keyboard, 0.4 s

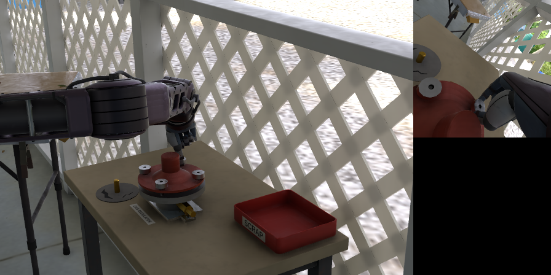R -73 528 1231, 12 99 2, -14 0 99, 8, tips 11 26 104, 13 55 105, 6 37 57, -8 34 51, -17 33 46. Base. Camera 613, -1 36 93, 100 3 0

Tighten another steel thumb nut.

> a2 w1 e16 x8 middle 0 0 -1 ring 0 0 -2 little 0 0 -1
